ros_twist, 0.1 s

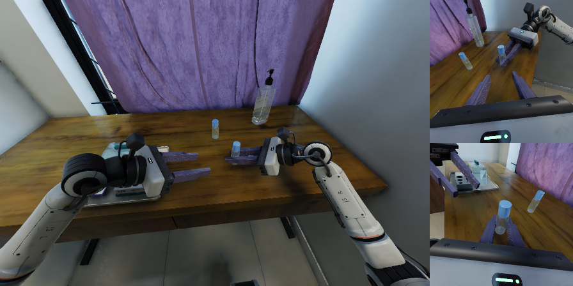R 504 -107 49, 46 76 -47, 86 -51 1, 27. L 441 9 98, 42 -77 -48, -88 -48 0, 62. Base. Head -6 42. Camera 153 -9 440, 74 -8 -67, -10 -99 0

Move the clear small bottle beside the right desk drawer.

right_twist: {linear: {x: -0.034, y: 0.002, z: -0.061}, angular: {x: 0.00, y: 0.00, z: 0.07}}
right_gripper: {position: 0.001}
left_twist: {linear: {x: 0.003, y: -0.114, z: -0.038}, angular: {x: -0.06, y: -0.06, z: -0.08}}
left_gripper: {position: 0.062}
cmd_vel: {linear: {x: 0.000, y: 0.000}, angular: {z: 0.00}}
head: {pan: 0.00, tilt: 0.00}
